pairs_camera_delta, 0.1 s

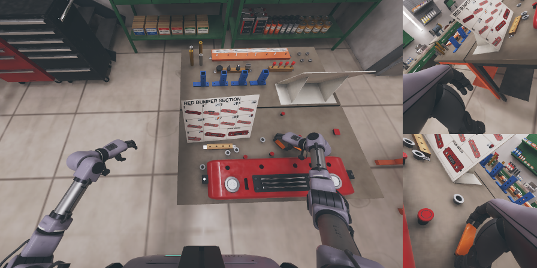R 510 65 889, 0 34 94, -61 -75 27, 64, tips 15 7 124, 24 86 125, 5 86 125, -11 40 62, -27 38 56. L -391 103 746, 2 34 94, -57 77 -27, 64, tips 15 -8 124, 24 -86 125, 5 -86 126, -11 -40 66, -27 -37 59. Base. Head 0 69. Camera 875, 0 -36 -93

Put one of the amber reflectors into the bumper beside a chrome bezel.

R: position x=+0 y=-4 z=-10 grip=-15 thumb thumb_x=+0 thumb_y=+8 thumb_z=+0 index index_x=+0 index_y=-4 index_z=+0 middle middle_x=+0 middle_y=-3 middle_z=+0 ring ring_x=+0 ring_y=+0 ring_z=-2 little little_x=+0 little_y=+0 little_z=-2 | L: position x=+0 y=+0 z=+0 grip=+1 thumb thumb_x=+0 thumb_y=+0 thumb_z=+0 index index_x=+0 index_y=+0 index_z=+0 middle middle_x=+0 middle_y=+0 middle_z=+0 ring ring_x=+0 ring_y=+0 ring_z=+0 little little_x=+0 little_y=+0 little_z=+0
